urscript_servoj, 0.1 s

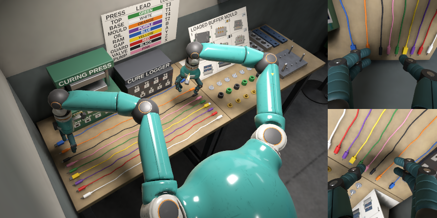R joints 129 74 -83 99 106 -92 10, 534 -214 129, 2 0 -100, 73 68 2, 57, tips 0 -43 146, 12 31 147, -12 31 147. L joints 141 3 112 83 67 88 126, 561 362 112, -8 12 -99, -100 -1 8, 56, tips 0 43 146, 12 -31 147, -12 -31 147. Torso joints 342. Base. Camera -78 385 1025, 50 -38 -78, -56 -83 5
servoj([2.2509, 1.2887, -1.4453, 1.7224, 1.8587, -1.6004, 0.1789]) # right
rq_move(140) # right
set_thumb([0.000, -0.043, 0.146]) # right
set_index([0.012, 0.031, 0.147]) # right
set_middle([-0.012, 0.031, 0.147]) # right
servoj([2.4674, 0.0499, 1.9466, 1.4453, 1.1714, 1.5285, 2.2002]) # left
rq_move(141) # left
set_thumb([0.000, 0.043, 0.146]) # left
set_index([0.012, -0.031, 0.147]) # left
set_middle([-0.012, -0.031, 0.147]) # left
set_torso([0.342])
set_base([0.000, 0.000, 0.0000])

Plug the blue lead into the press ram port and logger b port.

servoj([2.2229, 1.2986, -1.4698, 1.6468, 1.8268, -1.5809, 0.2568]) # right
rq_move(180) # right
set_thumb([0.000, -0.032, 0.146]) # right
set_index([0.012, 0.019, 0.147]) # right
set_middle([-0.012, 0.019, 0.147]) # right
servoj([2.4344, 0.0878, 1.9732, 1.4012, 1.2497, 1.4904, 2.2272]) # left
rq_move(182) # left
set_thumb([0.000, 0.032, 0.146]) # left
set_index([0.012, -0.018, 0.147]) # left
set_middle([-0.012, -0.018, 0.147]) # left
set_base([0.000, 0.000, -0.0001])
